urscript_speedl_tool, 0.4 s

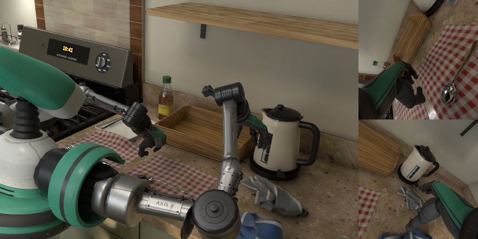R 214 539 985, -1 100 -1, 78 1 62, 96, tips 15 -12 123, 21 106 124, 4 106 125, -13 107 122, -28 104 102. L -72 651 1128, -24 94 24, -71 0 -70, 13, tips 17 -27 106, 17 -67 108, 6 -44 74, -10 -40 66, -21 -39 59. Base. Camera 1638, 2 42 91, 100 -4 0

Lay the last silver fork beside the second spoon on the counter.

speedl(in_tool([0.000, 0.000, 0.000, 0.00, 0.00, 0.00]), a=5) # right
rq_move(0) # right
set_thumb([0.000, 0.000, 0.000]) # right
set_index([0.000, 0.000, 0.000]) # right
set_middle([0.000, 0.000, 0.000]) # right
set_ring([0.000, 0.000, 0.000]) # right
set_little([0.000, 0.000, 0.000]) # right
speedl(in_tool([-0.182, -0.050, 0.053, 0.23, -0.03, 0.60]), a=5) # left
rq_move(226) # left
set_thumb([0.001, -0.003, 0.000]) # left
set_index([0.001, 0.002, 0.000]) # left
set_middle([0.000, 0.000, 0.000]) # left
set_ring([-0.002, 0.001, 0.001]) # left
set_little([0.000, 0.000, 0.002]) # left
set_base([0.000, 0.000, 0.000])
